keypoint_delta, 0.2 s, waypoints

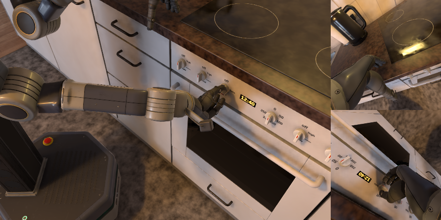R 138 587 553, 70 0 71, 4 100 -4, 28, tips 16 25 124, 22 70 126, 3 67 125, -12 65 122, -28 69 110. L -16 451 729, 8 99 -11, -61 -4 -79, 96, tips 15 12 123, 21 -106 124, 4 -106 125, -13 -107 122, -28 -104 102. Camera 1386, -2 76 65, 100 2 0

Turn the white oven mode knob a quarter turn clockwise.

R487500487497454502501544498t499475500i499525499m501528500r500527500l500524498 L500500500499500500499500500
